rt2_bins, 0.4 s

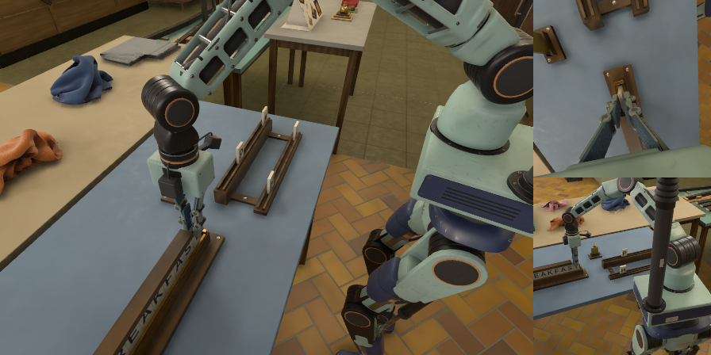R 471 388 103, 1 1 -100, -99 -16 -1, 9. Base. Camera 149 693 612, 34 -67 -66, -88 -47 2

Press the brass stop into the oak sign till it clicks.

0 128 128 128 128 128 128 207 128 128 128
